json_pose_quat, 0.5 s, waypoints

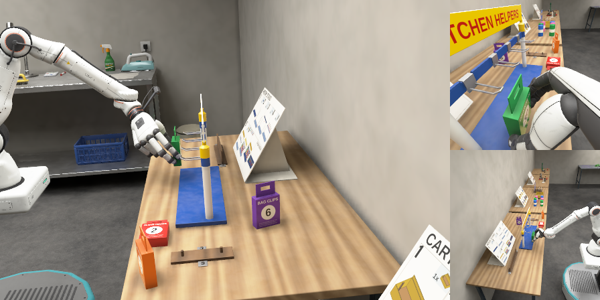R 710 -44 109, 62 -3 -79, -4 -100 1, 71, tips 21 19 176, 34 111 178, 9 111 178, -15 61 80, -31 60 73. Base. Camera 772 -1610 616, 7 95 -31, 99 -9 -5
{"arm": {"position": [0.710, -0.044, 0.109], "rotation": [0.013, 0.945, -0.014, 0.327], "gripper": 0.071, "thumb": [0.021, 0.019, 0.176], "index": [0.034, 0.111, 0.178], "middle": [0.009, 0.111, 0.178], "ring": [-0.015, 0.061, 0.080], "little": [-0.031, 0.060, 0.073]}, "base": [0.000, 0.000, 0.000]}

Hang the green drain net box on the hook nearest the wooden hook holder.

{"arm": {"position": [0.711, -0.040, 0.111], "rotation": [0.011, 0.945, -0.008, 0.326], "gripper": 0.056, "thumb": [0.022, 0.029, 0.175], "index": [0.033, 0.105, 0.177], "middle": [0.009, 0.106, 0.177], "ring": [-0.015, 0.061, 0.079], "little": [-0.031, 0.059, 0.073]}}
